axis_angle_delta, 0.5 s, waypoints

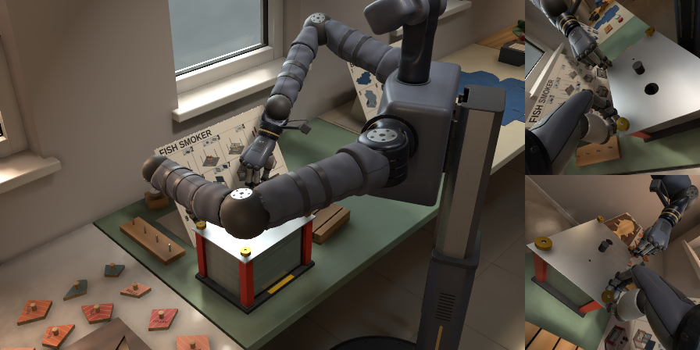R 415 41 184, -1 2 -100, 29 96 2, 13, tips 11 35 124, 25 66 126, 6 59 124, -10 43 56, -22 42 51. L 511 235 185, 2 -1 -100, 24 97 -1, 0, tips 11 -43 122, 24 -56 125, 7 -54 124, -10 -43 56, -22 -42 51. Base. Camera -74 1307 1062, 30 -79 -53, -94 -35 -1

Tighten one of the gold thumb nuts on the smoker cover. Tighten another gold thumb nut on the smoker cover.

right position: -0.1 0.1 0.1; gripper: 1.1; thumb: 0.0 -0.1 0.0; index: 0.0 0.1 0.0; middle: 0.0 0.1 0.0; ring: 0.0 0.0 0.0; little: 0.0 0.0 0.0
left position: -0.1 0.1 0.1; gripper: 0.4; thumb: 0.4 0.9 0.1; index: 0.1 -0.5 0.0; middle: 0.0 -0.8 0.0; ring: 0.0 0.2 0.5; little: 0.0 0.1 0.2
base: 0.0 0.0 0.0
